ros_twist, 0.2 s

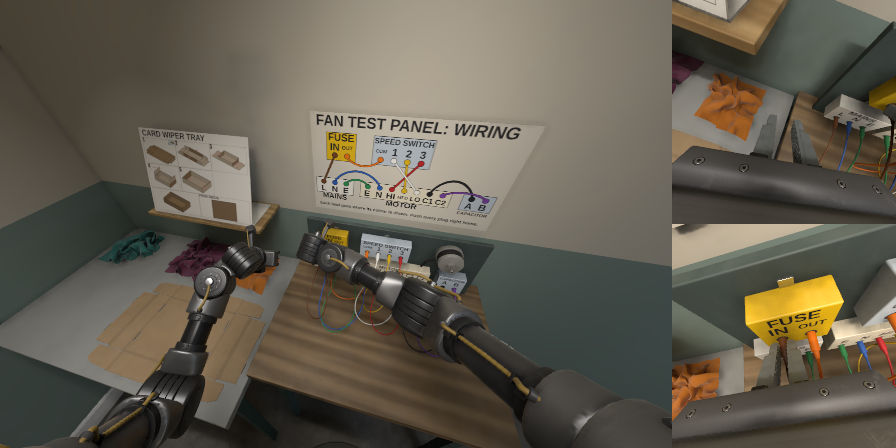R 713 31 1042, 69 -17 -70, -24 -97 0, 10. L 663 229 1053, 71 -6 -70, -8 -100 0, 21. Base. Head 0 40. Camera 135 0 1642, 77 0 -64, 0 -100 0

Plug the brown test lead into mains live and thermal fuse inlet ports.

right_twist: {linear: {x: -0.002, y: 0.001, z: 0.004}, angular: {x: 0.00, y: 0.00, z: 0.00}}
right_gripper: {position: 0.000}
left_twist: {linear: {x: 0.000, y: 0.000, z: 0.000}, angular: {x: 0.00, y: 0.00, z: 0.00}}
left_gripper: {position: 0.021}
cmd_vel: {linear: {x: 0.000, y: 0.000}, angular: {z: 0.00}}
head: {pan: 0.00, tilt: 0.00}
